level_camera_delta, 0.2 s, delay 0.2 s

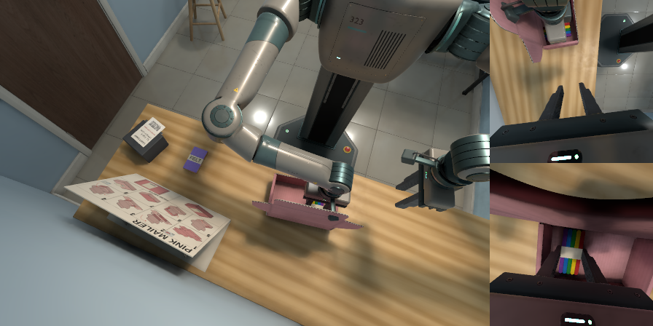R 209 893 199, -3 100 -8, -97 -1 24, 50. L 396 686 183, 1 100 0, 25 -1 97, 40. Base. Camera 1753, -4 92 39, 100 5 0

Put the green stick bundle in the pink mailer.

R500503501500500500492 L500500500500500500500 B500500500
